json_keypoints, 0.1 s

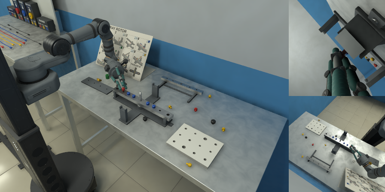R 403 -279 89, -50 -86 -9, 4 9 -100, 21. Base. Camera -277 -1012 777, 61 51 -61, 64 -77 -1
{"arm": {"points": [463.3, -175.9, 100.3, 402.2, -280.8, 109.5, 403.7, -277.3, 68.9]}, "base": [0.0, 0.0, 0.000]}

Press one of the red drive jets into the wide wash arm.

{"arm": {"points": [463.1, -174.8, 97.3, 402.4, -279.3, 101.0, 403.5, -276.8, 71.5]}}
